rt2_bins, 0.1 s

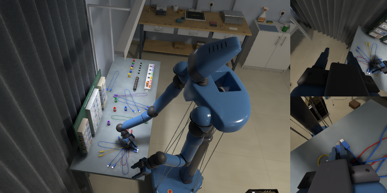R 425 -71 23, -53 49 -70, 68 74 1, 15. L 474 310 348, 71 0 -71, 0 -100 0, 60. Base. Camera 547 936 1686, -13 -69 -71, -99 13 5

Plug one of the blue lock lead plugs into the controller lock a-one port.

0 132 126 140 135 131 118 255 128 128 128 128 128 128 92 128 128 128
